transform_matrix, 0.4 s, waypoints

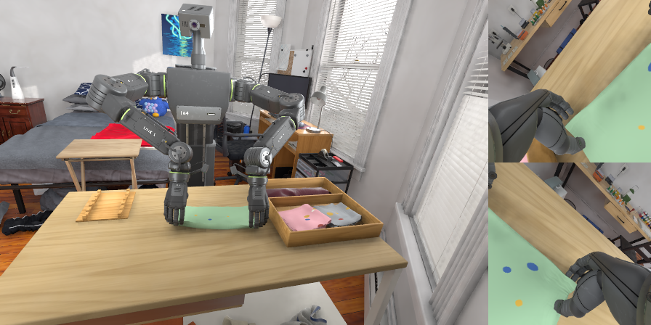R 543 -88 37, -26 1 -96, 95 -17 -26, 40, tips 13 13 104, 17 66 105, 3 66 105, -11 66 102, -23 68 92. L 587 136 36, -25 8 -97, -95 17 26, 41, tips 13 -13 105, 18 -66 105, 4 -66 105, -11 -66 102, -23 -67 92. Base. Camera 1226 -97 499, -89 26 -37, 25 96 8
right matrix: 0.166 0.951 -0.262 0.543 0.986 -0.169 0.011 -0.088 -0.034 -0.260 -0.965 0.037; gripper: 0.040; thumb: 0.013 0.013 0.104; index: 0.017 0.066 0.105; middle: 0.003 0.066 0.105; ring: -0.011 0.066 0.102; little: -0.023 0.068 0.092
left matrix: -0.186 -0.951 -0.249 0.587 -0.982 0.170 0.083 0.136 -0.036 0.260 -0.965 0.036; gripper: 0.041; thumb: 0.013 -0.013 0.105; index: 0.018 -0.066 0.105; middle: 0.004 -0.066 0.105; ring: -0.011 -0.066 0.102; little: -0.023 -0.067 0.092
base: 0.000 0.000 0.000

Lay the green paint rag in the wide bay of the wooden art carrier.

right matrix: 0.165 0.951 -0.261 0.561 0.986 -0.169 0.011 -0.091 -0.034 -0.259 -0.965 0.036; thumb: 0.012 0.013 0.104; index: 0.018 0.065 0.105
left matrix: -0.186 -0.951 -0.249 0.605 -0.982 0.170 0.083 0.133 -0.037 0.260 -0.965 0.035; middle: 0.003 -0.066 0.105; little: -0.023 -0.068 0.092
